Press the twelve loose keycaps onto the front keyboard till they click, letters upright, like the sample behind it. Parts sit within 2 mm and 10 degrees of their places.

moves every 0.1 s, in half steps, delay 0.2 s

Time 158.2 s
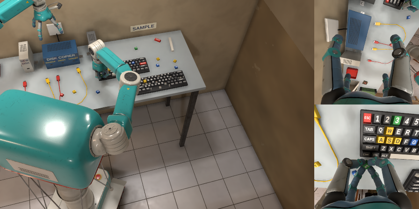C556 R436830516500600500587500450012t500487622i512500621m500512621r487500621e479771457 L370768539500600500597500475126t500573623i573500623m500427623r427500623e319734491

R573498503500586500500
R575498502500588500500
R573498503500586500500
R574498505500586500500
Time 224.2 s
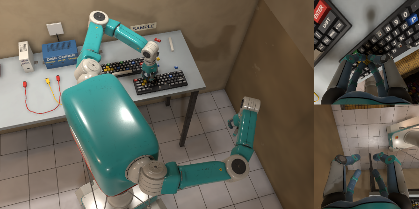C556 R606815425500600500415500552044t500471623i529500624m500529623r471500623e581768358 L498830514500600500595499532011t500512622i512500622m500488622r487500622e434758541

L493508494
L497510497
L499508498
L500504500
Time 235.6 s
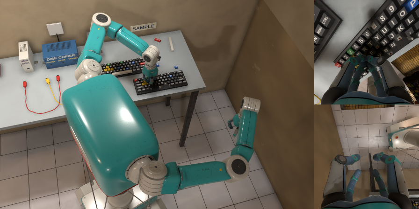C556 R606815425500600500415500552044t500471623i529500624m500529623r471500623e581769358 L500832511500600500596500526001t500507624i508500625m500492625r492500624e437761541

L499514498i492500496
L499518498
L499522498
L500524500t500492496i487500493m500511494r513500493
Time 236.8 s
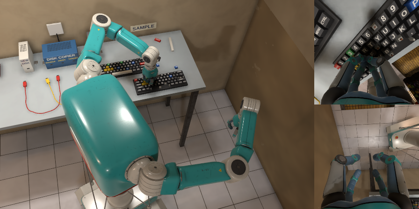C556 R606814425500600500415500552044t500471623i529500624m500529623r471500623e581769358 L500833511501600501596499526000t500506623i508500624m500496622r492500624e437762541

L500484504t500521500i519500499m500477501r481500499
L502470510t500521501i520500500m500477501r480500500
L505474526500498500500
L511488543500496500500m500491501
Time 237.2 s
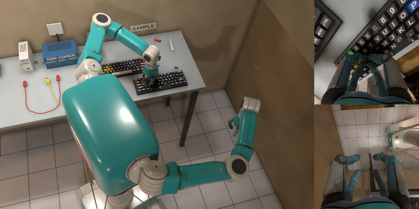C556 R606815425500600500415500552044t500471623i529500624m500529623r471500623e581769358 L501832512500600500596500526022t500519623i516500622m500484622r483500622e437761541

L517496553500494500500
L519498557500494500500
L517498558500494500500i501500500
L518498560e504492500
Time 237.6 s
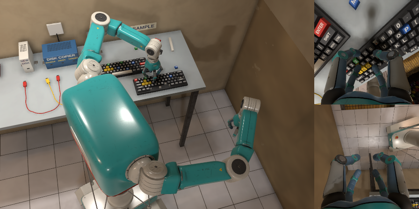C556 R606814425500600500415500552044t500471623i529500624m500529623r471500623e581769358 L504830522500600500596500530043t500529623i528500623m500472623r472500623e436759541

L518496560502496499500e513494500
L518496560502494499500
L516498556499494498500
L516498554499496498500
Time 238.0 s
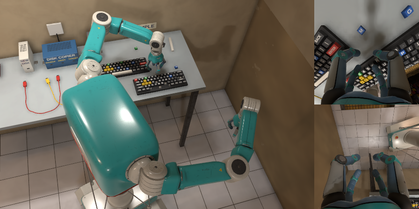C556 R606815425500600500415500552044t500471623i529500624m500529623r471500623e581769358 L508829535500600500594500533044t500529623i528500623m500471623r472500623e438759541

L512498545500496500500
L509496531
L504496518502498499500
L501498508
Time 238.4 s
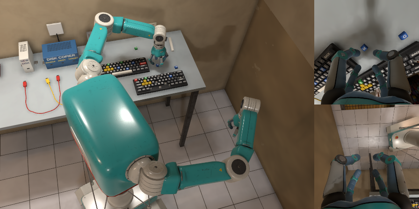C556 R606814425500600500415500552044t500471623i529500624m500529623r471500623e581769358 L511830546500600499593500536044t500529623i529500623m500471623r472500623e441760541

L499498503
hold
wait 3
L495514504t500492500i492500500m500509500r508500500
L490532508t500488500i489500500m500513500r511500500
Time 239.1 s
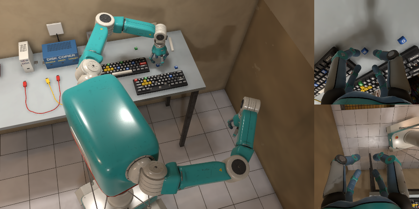C556 R606815425500600500415500552044t500471623i529500624m500529623r471500623e581769358 L512829548500600500593500537044t500529623i529500623m500471623r472500623e442760541

L491544505t500488500i488500500m500513499r511500500
L496544501t500489500i488500500m500509499r512500500
L500530500t500497499i494500498m500506498r506500498
L500512500t500498500i497500500m500503500r503500500
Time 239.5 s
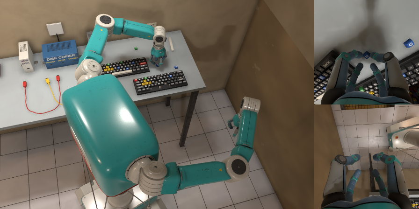C556 R606815425500600500415500552044t500471623i529500624m500529623r471500623e581769358 L511836549500600500593500537024t500518623i520500623m500481624r480500623e441763540

L497502499t500498499i498500499m500502499r502500499
Lt500495499i494500498m500505498r506500498
hold
L499500498m500505498
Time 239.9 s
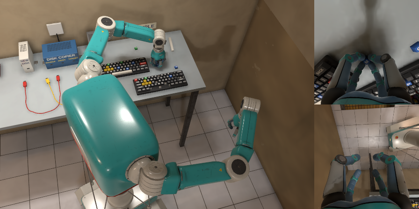C556 R606814425500600500415500552044t500471623i529500624m500529623r471500623e581769358 L511840549500600500593500537014t500514623i514500623m500486622r486500623e442765540

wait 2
L497480499
L497460497
L501448491t500497498
L504450482
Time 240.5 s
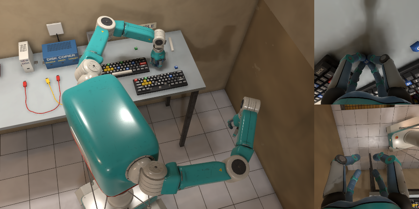C556 R606815425500600500415500552044t500471623i529500624m500529623r471500623e581769358 L511839549500600500593500537011t500512623i512500622m500487622r487500622e442765540

L512466457500504500500
L519486431500506500500
L526494414500508500500
L527496407498508501500
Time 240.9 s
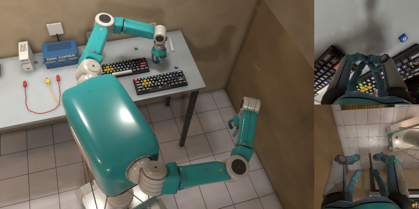C556 R606815425500600500415500552044t500471623i529500624m500529623r471500623e581769358 L512830544500600500593500536011t500512622i512500622m500487622r487500622e441761541

L528498409498508501500
L526498414500508500500
L521496428500506500500
L514498446500504500500
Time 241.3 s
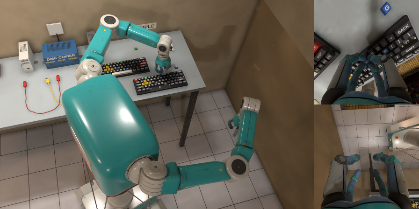C556 R606815425500600500415500552044t500471623i529500624m500529623r471500623e581769358 L518830525500600500595500530011t500512622i512500622m500487622r487500622e449762539

L507500468500504500500
L503504486
L500508496
L499510498
